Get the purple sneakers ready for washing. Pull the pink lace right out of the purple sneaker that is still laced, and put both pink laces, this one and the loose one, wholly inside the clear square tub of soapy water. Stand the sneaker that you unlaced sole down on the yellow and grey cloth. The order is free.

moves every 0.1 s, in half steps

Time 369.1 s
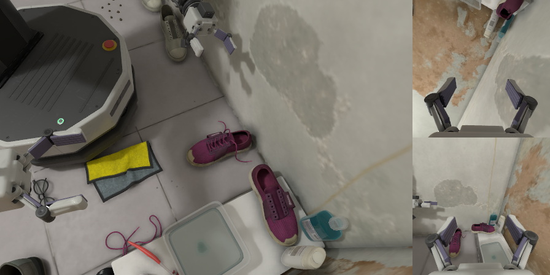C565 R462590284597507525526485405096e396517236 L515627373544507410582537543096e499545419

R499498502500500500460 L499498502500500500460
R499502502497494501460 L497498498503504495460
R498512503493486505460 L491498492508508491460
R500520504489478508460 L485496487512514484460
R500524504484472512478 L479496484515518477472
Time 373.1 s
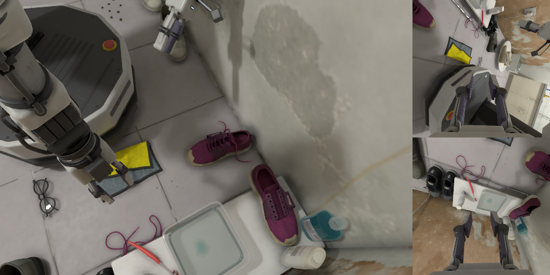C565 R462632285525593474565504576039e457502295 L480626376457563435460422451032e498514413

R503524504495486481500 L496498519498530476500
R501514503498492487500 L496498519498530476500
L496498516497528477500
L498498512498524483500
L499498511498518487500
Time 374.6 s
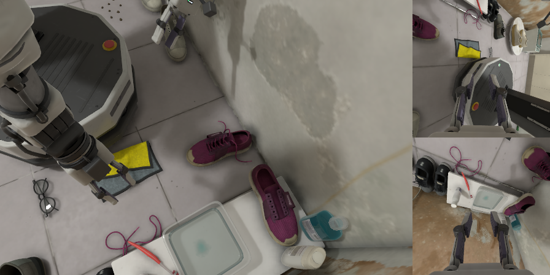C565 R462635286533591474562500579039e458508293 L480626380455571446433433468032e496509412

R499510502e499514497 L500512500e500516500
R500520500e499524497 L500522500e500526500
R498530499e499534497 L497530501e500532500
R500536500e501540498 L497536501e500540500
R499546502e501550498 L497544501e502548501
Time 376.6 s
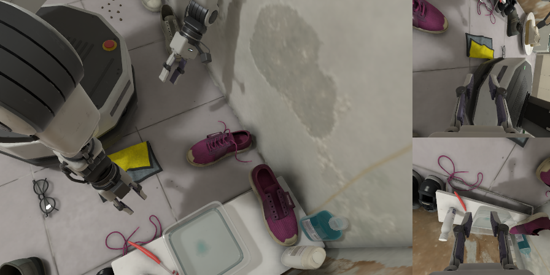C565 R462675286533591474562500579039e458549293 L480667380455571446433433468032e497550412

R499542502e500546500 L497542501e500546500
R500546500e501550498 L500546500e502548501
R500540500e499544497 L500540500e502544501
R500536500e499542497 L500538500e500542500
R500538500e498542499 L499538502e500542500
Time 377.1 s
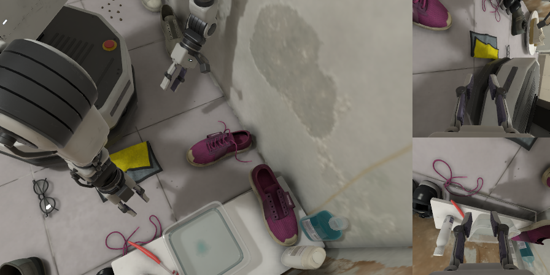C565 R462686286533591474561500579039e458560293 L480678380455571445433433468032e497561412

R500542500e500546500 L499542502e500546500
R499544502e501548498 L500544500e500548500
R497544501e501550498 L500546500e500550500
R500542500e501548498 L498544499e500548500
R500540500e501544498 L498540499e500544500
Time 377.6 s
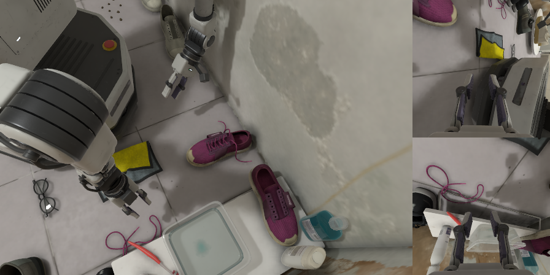C565 R462698286533591474562500579039e458571293 L480690380455571446433433468032e497573412

R500536500e500540500 L500536500e500540500
R500530500e498534499 L499530502e499534502
R500522500e497526498 L499522502e499526502
R500512500 L500512500
hold
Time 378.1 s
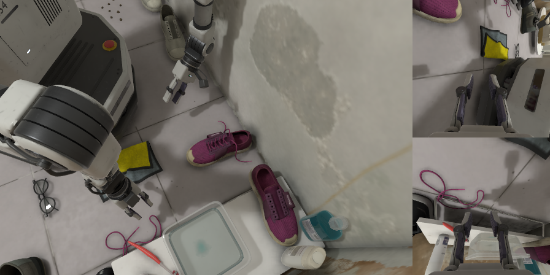C565 R462705286533591474562500579039e458578293 L480697380455571446433433468032e496580412

hold
hold
hold
R505522496500498500500
R510546490
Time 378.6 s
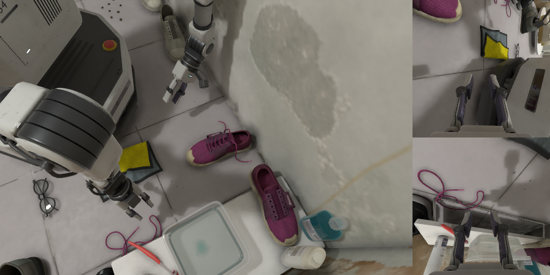C565 R463707285533591474561500579039e458580293 L480697380455571445433433468032e497580412

R515564486498496499500
R518568485
R517564487498496499500
R514554487
R510540490
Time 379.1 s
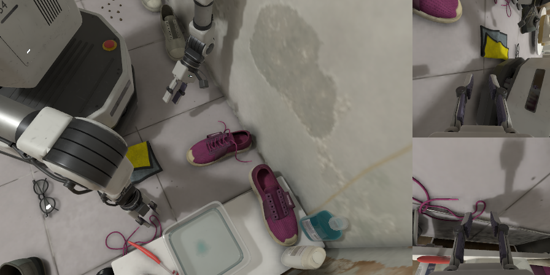C565 R467725281534591474559501581039e459596291 L480697380455571446433433468032e496580412

R509532492
R511526492
R509524492
R505514496
hold
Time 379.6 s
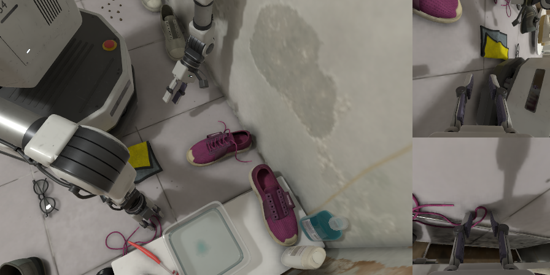C565 R469730280534591475559501581039e459602290 L480697380455571446433433468032e497580412

hold
R501502498498500499461
hold
hold
R501504498499500502500
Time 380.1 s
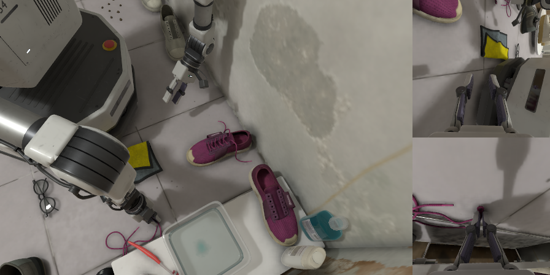C565 R469730280534590475559500581004e459602290 L480697380455571446433433468032e497580412

hold
R500502500
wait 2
R493480512
R489456524
R488436530
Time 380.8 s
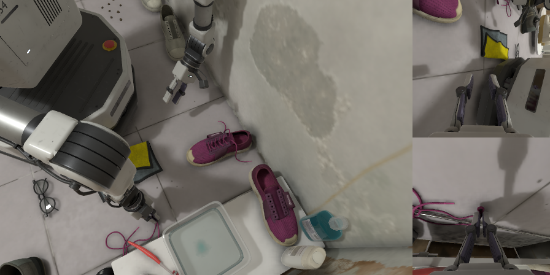C565 R468726282534590474558501581004e460599292 L480697380455571446433433468032e497580412

R490430531
R496420535497496496500
R503410539498490492500
R507402541496488491500
R512398539496488491500
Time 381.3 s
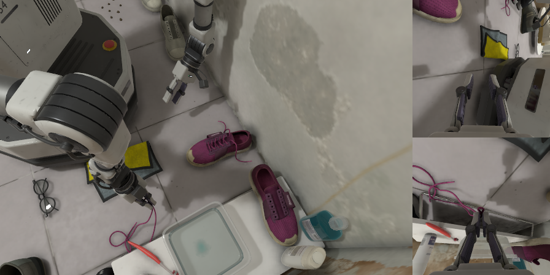C565 R467707290538589474555500583004e461579302 L480697380455571446433433468032e497580412

R516392537494486490500
R519392531495486488500
R524390523494488485500
R529388514494492483500
R531390506494494483500
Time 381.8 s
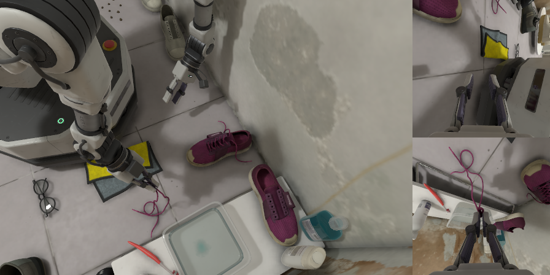C565 R473677298551582474546500589004e455554320 L480697380455571446433433468032e497580412

R534390501492494482500
R537390496493494480500
R538392494493494480500
R538392494493494480500
R537392496492494482500
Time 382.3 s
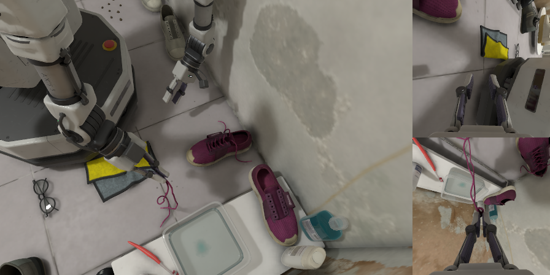C565 R482649297565571472541498591004e440533328 L480697380455570445433433468032e497581412

R535390495492496482500
R536392493492496482500
R538392494493494480500
R538392494493494480500
R535392495490494481500
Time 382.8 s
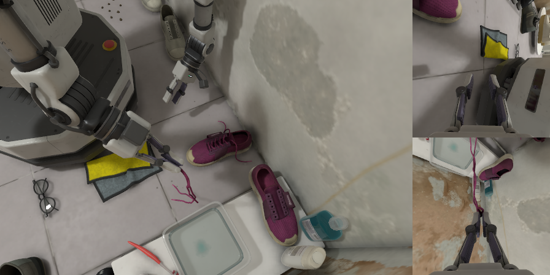C565 R492621296577557471537498593004e422519333 L480697380455571445433433468032e497581412

R535392495490496481500
R535390495493496480500
R536390493493494480500
R535394495492494482500
R532402495494496483500
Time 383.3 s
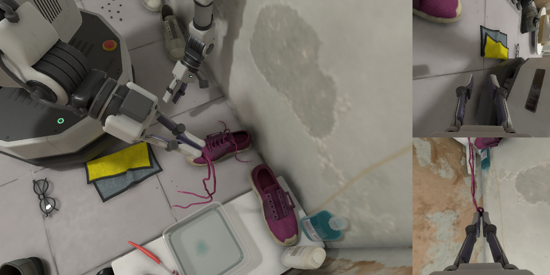C565 R502593294586542471532499595004e407512334 L480697380455571446433433468032e497581412

R525418496494496485500
R518442496495496488500
R510468499
hold
hold
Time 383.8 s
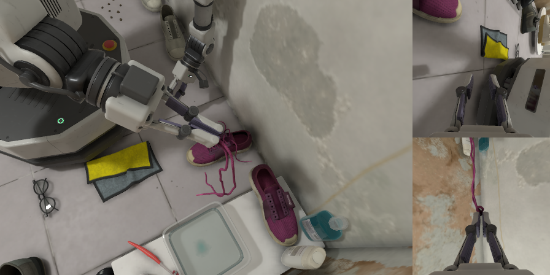C565 R506580293590534472530500595004e402510333 L480697380455571445433433468032e497581412

hold
hold
hold
hold
hold
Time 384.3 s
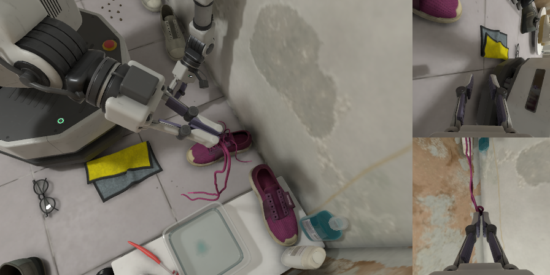C565 R506580293590534472530500595004e403510333 L480697380455571446433433468032e497580412

hold
hold
hold
hold
hold
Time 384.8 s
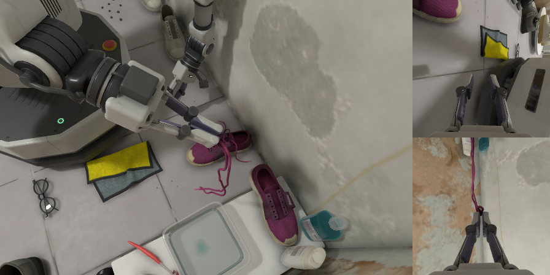C565 R506580293590534472530500595004e403510333 L480697380455571446433433468032e497580412

hold
hold
hold
hold
hold
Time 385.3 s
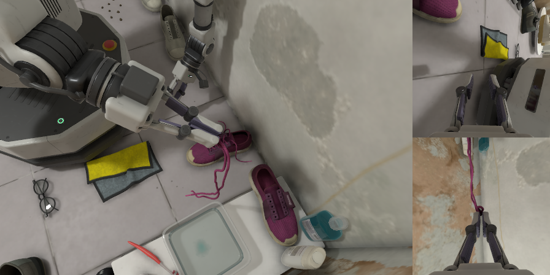C565 R506580293590534472530500595004e403510333 L480697380455571446433433468032e497581412

hold
hold
hold
hold
hold
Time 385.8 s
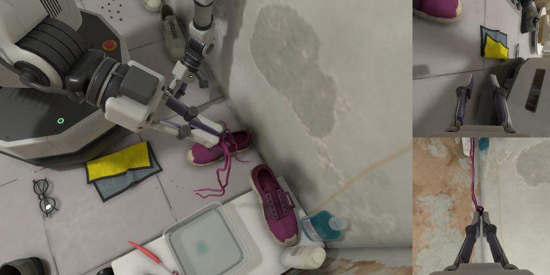C565 R506580293590534472530500595004e403510333 L480697380455571446433433468032e497581412

hold
hold
hold
hold
hold
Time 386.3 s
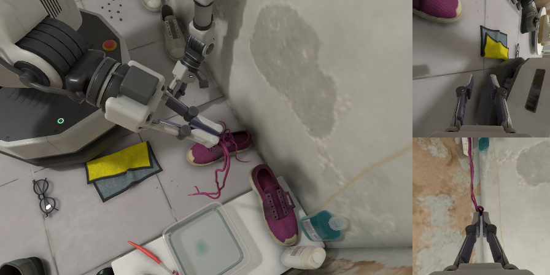C565 R506580293590534472530500595004e403510333 L480697380455571446433433468032e497581412

hold
hold
hold
hold
hold
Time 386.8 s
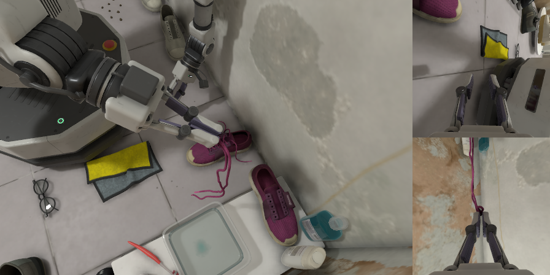C565 R506580293590534472530500595004e403510333 L480697380455571446433433468032e497581412

hold
hold
hold
hold
hold
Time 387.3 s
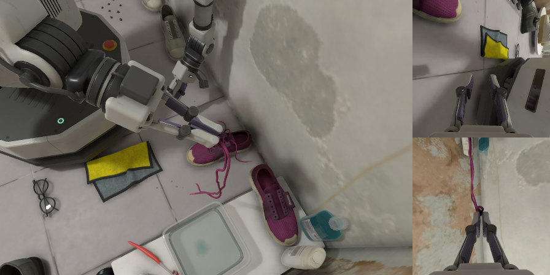C565 R506580293590534472530500595004e403510333 L480697380455571446433433468032e497581412

hold
hold
hold
hold
hold
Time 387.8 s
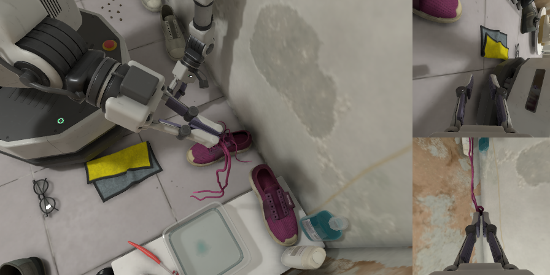C565 R506580293590534472530500595004e403510333 L480697380455571446433433468032e497581412

hold
hold
hold
hold
hold
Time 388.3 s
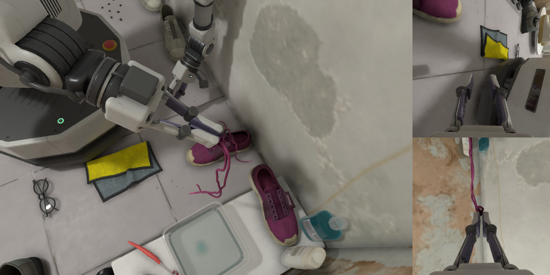C565 R506580293590534472530500595004e403510333 L480697380455571446433433468032e497581412

hold
hold
hold
hold
hold
